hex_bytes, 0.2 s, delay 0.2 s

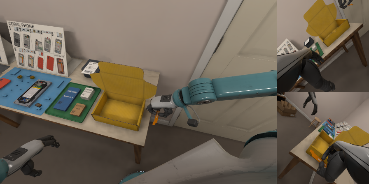R 82 477 253, -3 100 1, -94 -4 35, 0, tips 18 35 106, 19 56 108, 6 44 68. L -326 488 85, 0 100 0, -21 0 -98, 75, tips 15 -2 124, 21 -92 126, 4 -91 125. Base. Head -23 52. Camera 587, 0 78 62, 100 0 0

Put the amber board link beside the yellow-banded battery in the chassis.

800800800800800800FFF80080080080080080080080080080080080080080080038980080080080080080080080080081B8917E1800800
